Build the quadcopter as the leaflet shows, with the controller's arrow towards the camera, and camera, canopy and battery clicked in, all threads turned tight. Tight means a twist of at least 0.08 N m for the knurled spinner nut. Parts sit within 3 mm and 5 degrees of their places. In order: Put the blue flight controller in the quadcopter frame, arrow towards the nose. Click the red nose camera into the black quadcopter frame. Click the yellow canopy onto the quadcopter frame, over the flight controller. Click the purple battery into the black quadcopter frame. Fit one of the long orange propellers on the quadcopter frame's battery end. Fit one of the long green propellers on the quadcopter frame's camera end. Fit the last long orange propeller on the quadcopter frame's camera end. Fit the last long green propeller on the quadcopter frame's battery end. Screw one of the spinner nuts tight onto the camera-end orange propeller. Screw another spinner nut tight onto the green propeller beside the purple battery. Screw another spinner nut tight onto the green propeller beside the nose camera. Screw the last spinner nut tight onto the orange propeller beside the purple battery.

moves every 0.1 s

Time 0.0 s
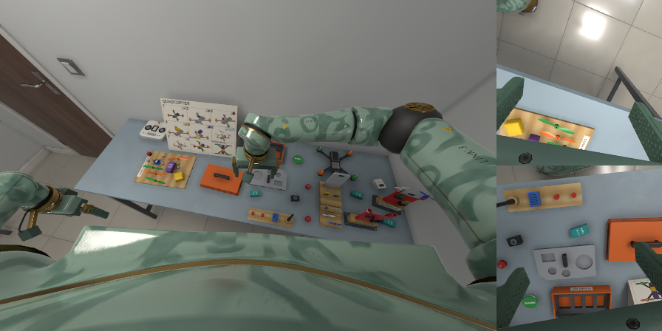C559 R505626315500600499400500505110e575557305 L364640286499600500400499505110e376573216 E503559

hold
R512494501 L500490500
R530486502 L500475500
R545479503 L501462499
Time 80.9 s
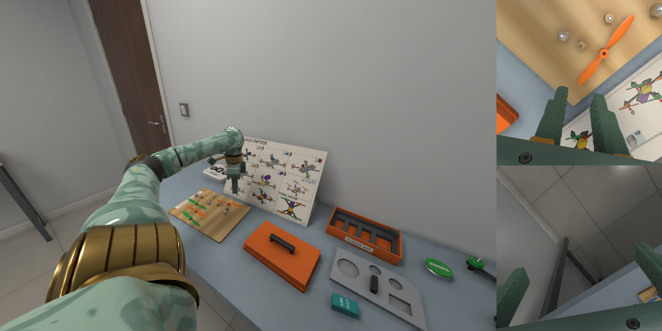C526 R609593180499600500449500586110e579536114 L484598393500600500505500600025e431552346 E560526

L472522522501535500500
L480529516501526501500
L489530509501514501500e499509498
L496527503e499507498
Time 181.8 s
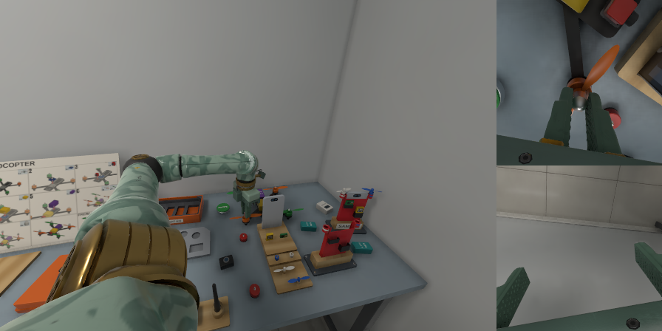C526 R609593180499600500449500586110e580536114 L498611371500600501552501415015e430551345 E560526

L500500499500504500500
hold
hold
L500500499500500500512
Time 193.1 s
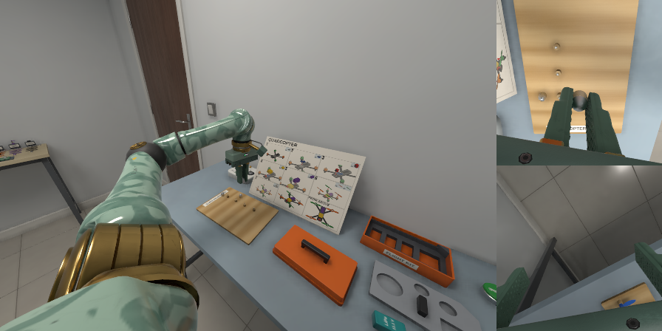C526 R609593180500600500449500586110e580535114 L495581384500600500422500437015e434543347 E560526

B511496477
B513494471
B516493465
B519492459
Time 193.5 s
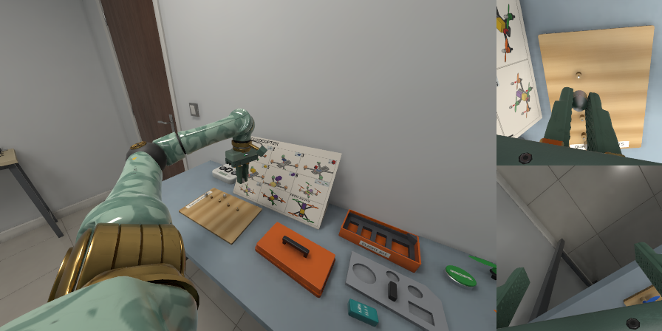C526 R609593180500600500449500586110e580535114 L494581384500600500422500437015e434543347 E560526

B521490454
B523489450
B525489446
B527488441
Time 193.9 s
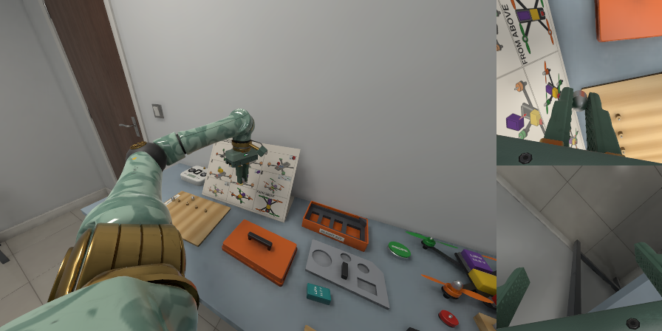C526 R609593180500600500449500586110e579535114 L494581384500600500422500437015e434543347 E560526

B528487438
L500499499 B529486436
B529486436
B530486435
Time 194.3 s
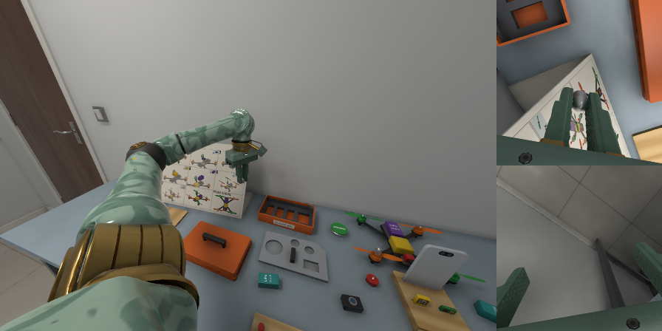C526 R609593180499600500449500586110e579535114 L494581384500600500422500437015e434543347 E560526

B530486435
B530486435
B528486436
B527486438
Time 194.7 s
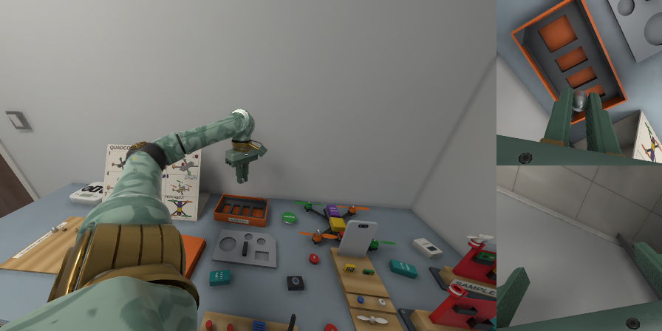C526 R609593180499600500449500586110e579535114 L494581384500600500422500437015e434543347 E560526

B527487441
B526488445
B523490449
B521491454
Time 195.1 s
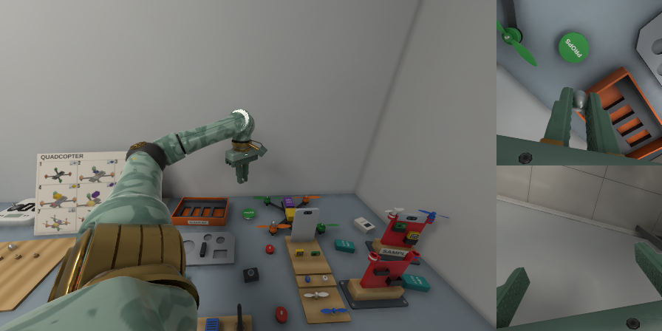C526 R609593180499600500449500586110e579535114 L494581384500600500422500437015e433543347 E560526

B519492459
B516492464
B514494470
B511495477
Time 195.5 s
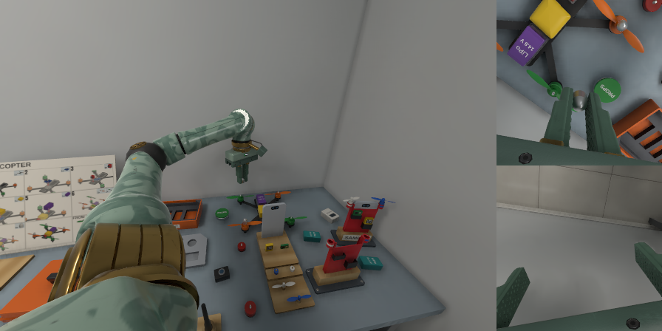C526 R609593180499600500449500586110e579535114 L494581384500600500422500437015e433543347 E560526

B508497484
B504498490
hold
hold
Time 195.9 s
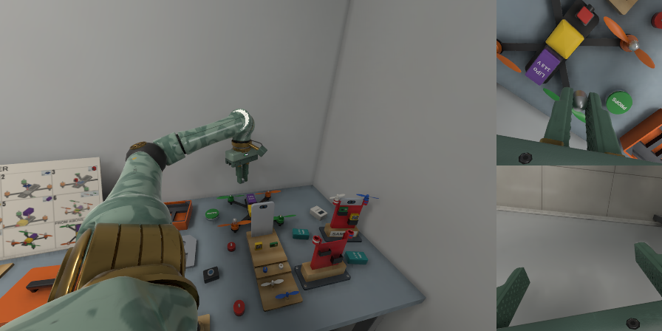C526 R609593180499600500449500586110e579535114 L494581384500600500422500437015e434543347 E560526

hold
hold
hold
hold
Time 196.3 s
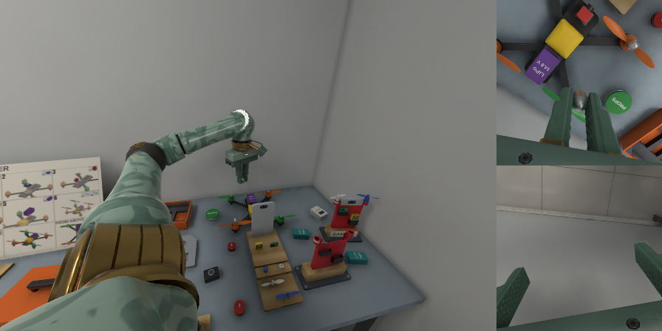C526 R609593180499600500449500586110e579535114 L494581384500600500422500437015e434543347 E560526

L492508509500489500500
L484517519500477500500
L477524527500467500500
L475526531501463500500
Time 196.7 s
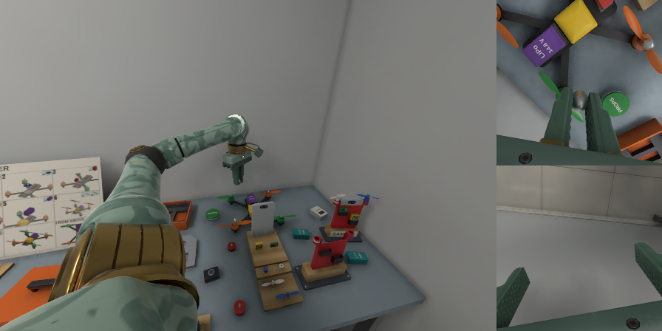C526 R609593180499600500449500586110e579535114 L489587391500600499443500418015e433546347 E560526

L476529530501464500500
L479530526501469501500
L486528516501481501500
L494526507501492500500
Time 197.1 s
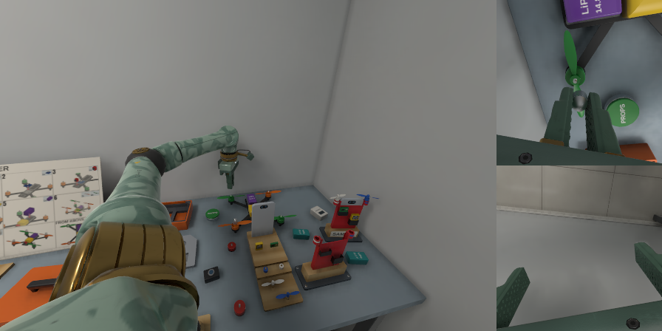C526 R609593180499600500449500586110e579535114 L480600401500600500482500402015e433547347 E560526

L499523501
L500520499
L500511499
L500504500
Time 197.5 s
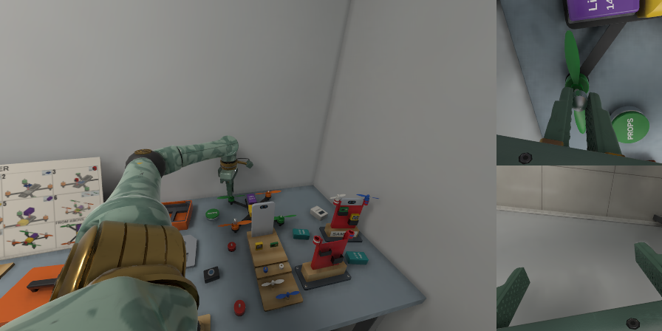C526 R609593180499600500449500586110e579535114 L480608401500600500483500401015e432548346 E560526

hold
hold
L499501500
L500502501501499500500
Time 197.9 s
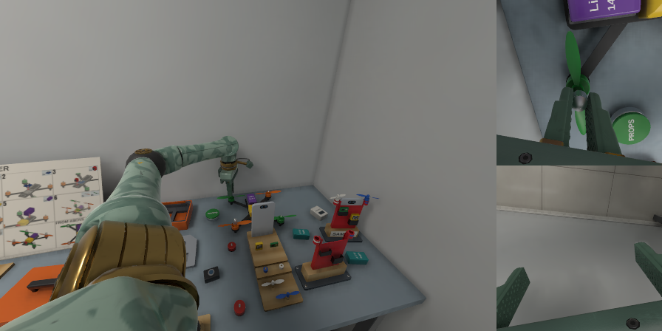C526 R609593180499600500449500586110e579535114 L480608402500600500483500401015e433548347 E560526

L500505501
L500506500500503500500
L499505500500521500500
L500502500500540500500
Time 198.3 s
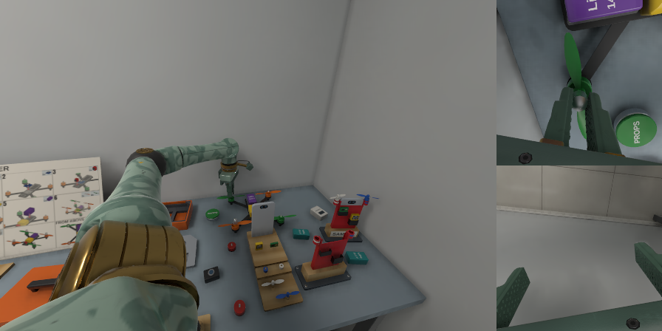C526 R609593180499600500449500586110e579535114 L480610402500600501472501404015e433548347 E560526

L500501500500550500500
L500501500500552500500
L500501499500552500500
L500501499500552500500
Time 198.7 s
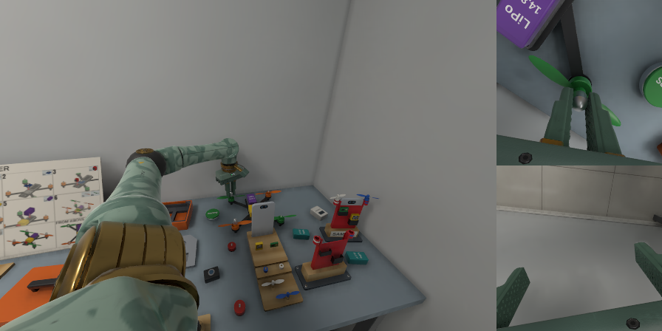C526 R609593180499600500449500586110e579535114 L480610402500600501416501446015e433548347 E560526

L500501499499552500500
L499501499499553500500
L499501499500553500500
L499501499500552500500
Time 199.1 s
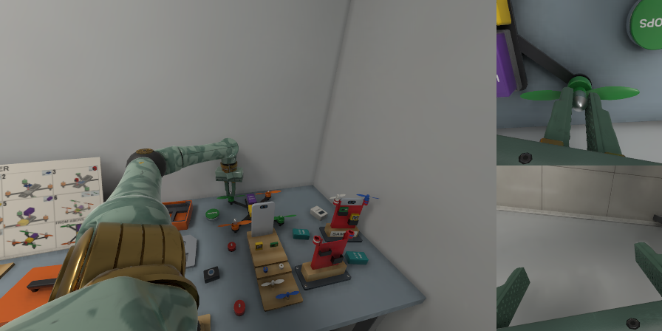C526 R609593180499600500449500586110e579535114 L480610402500600501402500518015e433548347 E560526

L499501499500553500500
L500501499500553500500
L500501499500552501500
L499501499500552500500
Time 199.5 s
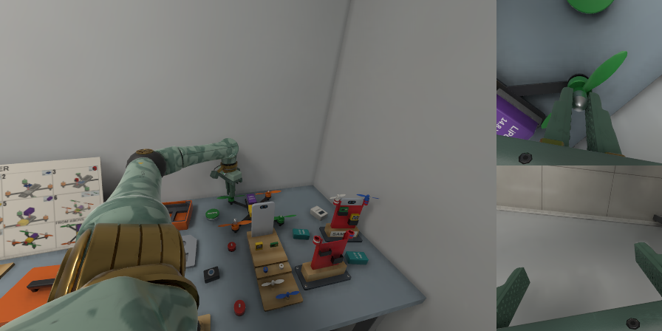C526 R609593180500600500449500586110e579535114 L480610402500600501441499580015e433548347 E560526

L499501499500553500500
L499501500500552500500
L499501500500552500500
L499501500500549501500
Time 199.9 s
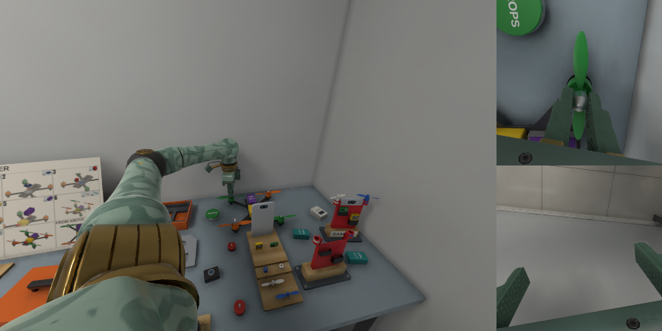C526 R609593180499600500449500586110e579535114 L480610402500600501512499599015e433548347 E560526

L499501500500531501500
L499501500500513500500
hold
hold
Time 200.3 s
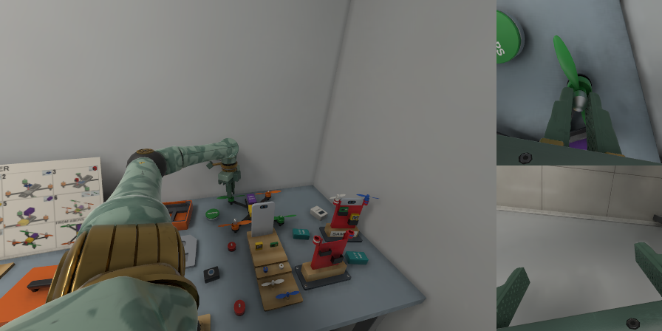C526 R609593180499600500449500586110e579535114 L480610402500600501539499592015e433548347 E560526

L499501500500477500510
L499501500500455500507
L499501500500445500500
L500499499500445500500
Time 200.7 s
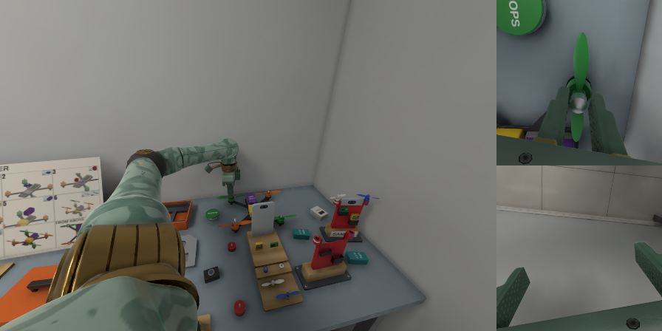C526 R609593180499600500449500586110e579535114 L480611402500600501490499599022e433548347 E560526

L500499499500445500500
L500499500500445500500
L500499500500445500500
L500499500500445500500
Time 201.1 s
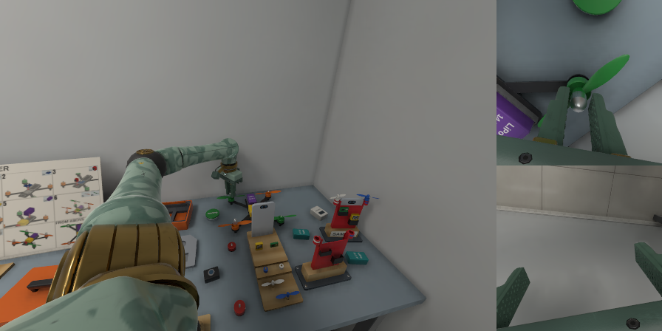C526 R609593180499600500449500586110e579535114 L480610402500600501422499563022e433548347 E560526

L500499499500445500500
L500499500500445500500
L500500500500445500500
L499500500500445500500
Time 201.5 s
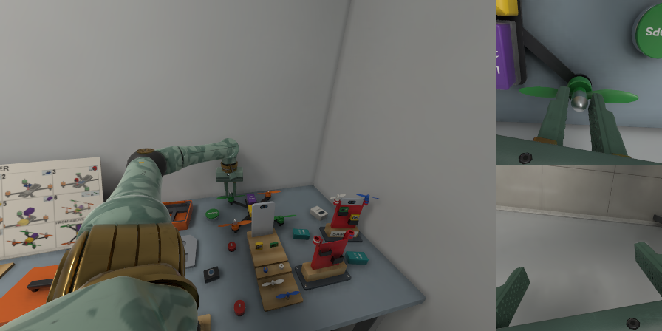C526 R609593180499600500449500586110e579535114 L480610402500600501401500488022e433548347 E560526

L499499499500445500500
L500499500500445500500
L500499500500445500500
L500499500500452500478
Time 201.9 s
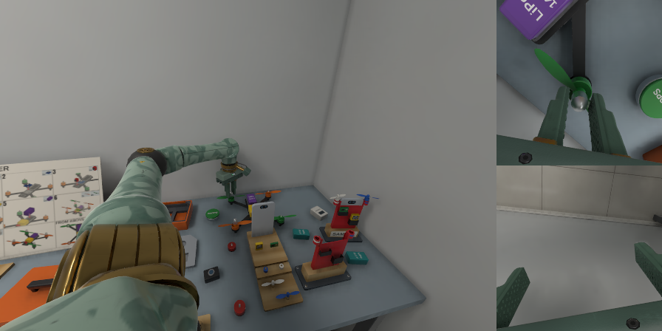C526 R609593180499600500449500586110e579535114 L480610402499600500439500421022e433547347 E560526

L499499500501489500500
L500499500501529500500
L500499500500551500500
L500499500500555500500
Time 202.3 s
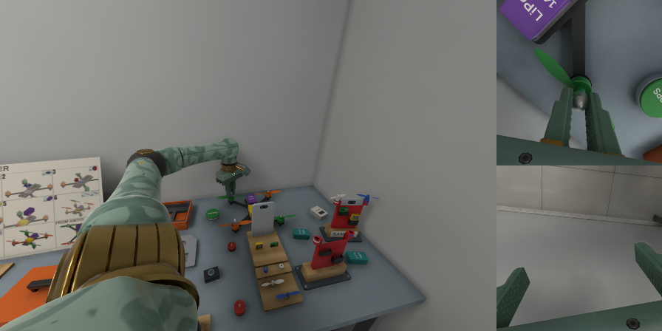C526 R609593180499600500449500586110e579535114 L480610402499600501424500435015e433548347 E560526

L500500499500555499500
L500500499500555500500
L500500499500555500500
L500499499500555500500e501497501
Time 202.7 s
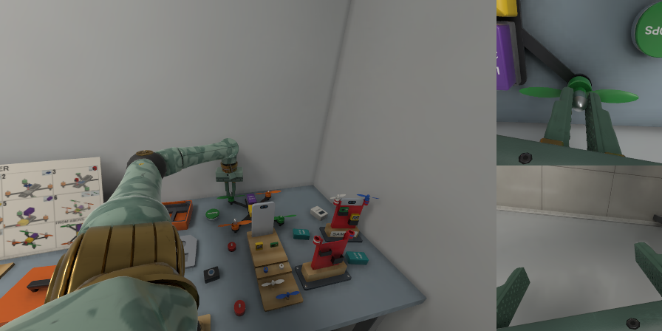C526 R609593180500600500449500586110e579535114 L480610402500600501400500508015e433549347 E560526

L499500499500555500500
L499500499500555500500
L500500499500555500500
L500500500500555500500
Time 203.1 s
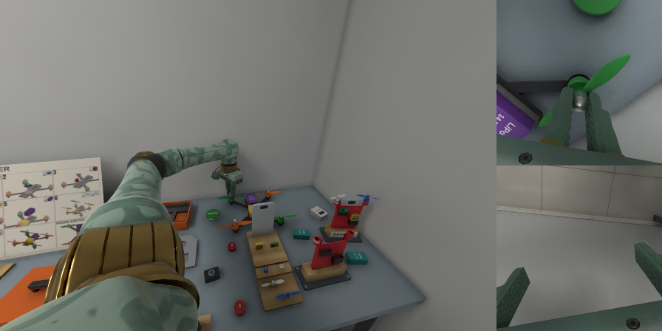C526 R609593180499600500449500586110e579534114 L480611402500600501436499577015e433550347 E560526

L500500500500555500500
L500500500500555501500e501495501
L500500500500555501500e501495501
L499500500500548500510e500498501
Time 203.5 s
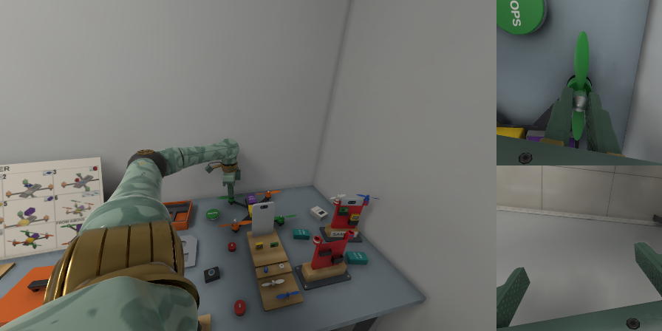C526 R609593180499600500449500586110e579535114 L480610402500600501510499600015e433548347 E560526

L500499500500511500507
L499499500500471500500
L500499499500450500500
L500500499500446500500
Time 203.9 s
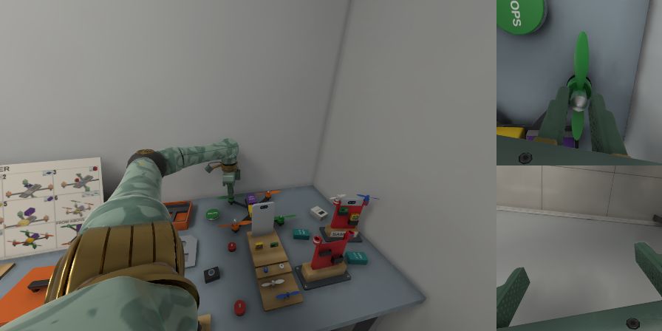C526 R609593180499600500449500586110e579535114 L480610402500600501490499599022e433548347 E560526

L500500500500445500500
L499500500500445500500
L499499500500444500500
L500499500500445500500
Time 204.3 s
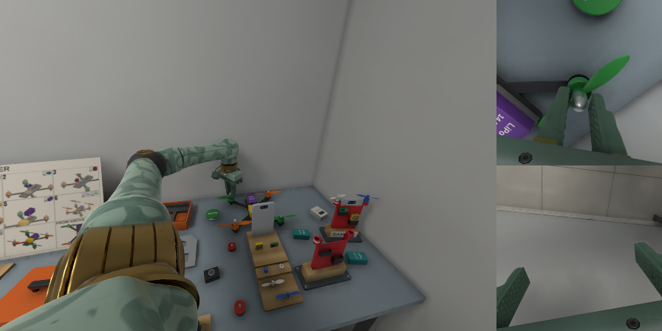C526 R609593180499600500449500586110e579534114 L480611402500600501422500562022e433549347 E560526

L500499500500445500500
L500500499500445500500
L499500499500445500500
L500500500500446500500
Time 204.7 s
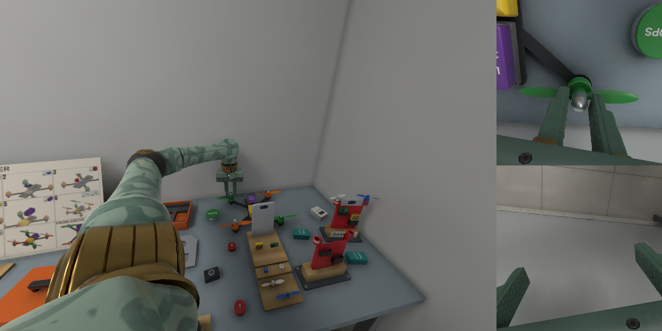C526 R609593180499600500449500586110e579534114 L480610402500600501401500488022e433548347 E560526

L500500500500445500500
L500499500500444500500
L499499500500445500500
L499499500500452500478
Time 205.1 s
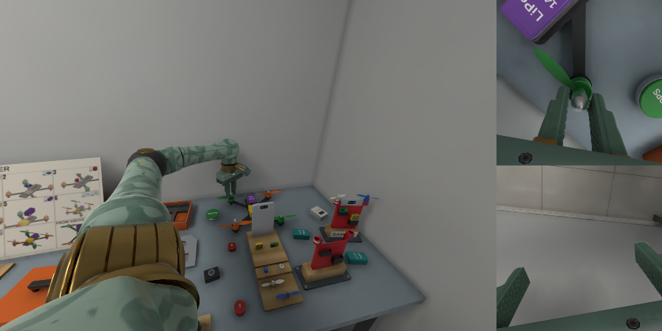C526 R609593180499600500449500586110e579534114 L480610402500600500439500421022e433548347 E560526

L500500500500489500500
L500500500500529500500
L500500500500551500500
L500500500500556500500
